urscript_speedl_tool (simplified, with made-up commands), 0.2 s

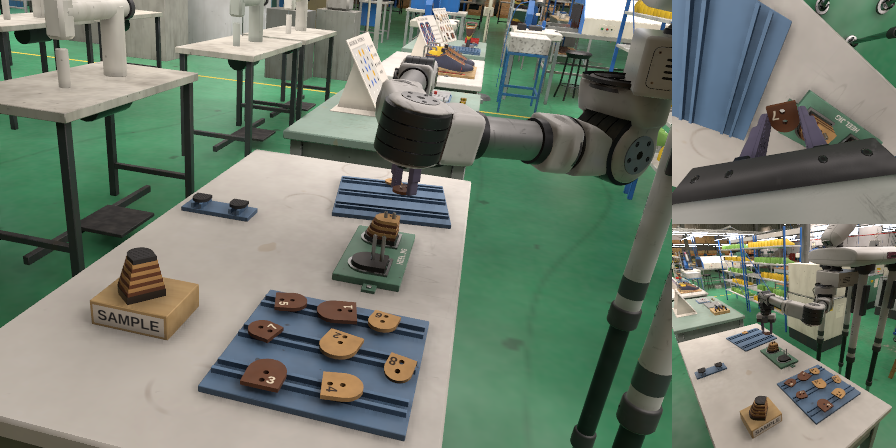R 171 392 1155, 0 100 1, 55 0 -84, 39. Base. Camera 494, 3 39 92, 100 -8 0

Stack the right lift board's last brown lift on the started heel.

speedl(in_tool([-0.124, 0.100, -0.018, 0.00, 0.00, 1.43]), a=5)
rq_move(184)
set_base([0.000, 0.000, 0.00])
